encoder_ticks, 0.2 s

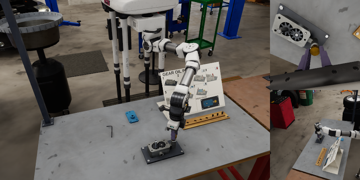R joints -17 100 110 71 73 76 -88, 841 -171 102, -1 0 -100, -62 78 1, 26. Torso joints 673. Base. Camera 1452 -618 872, -78 31 -55, 39 92 -3
1851,3190,3294,2856,2881,2911,1043,26,673,0,0,2048

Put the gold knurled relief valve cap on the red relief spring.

1852,3184,3298,2856,2885,2906,1042,0,673,0,0,2048
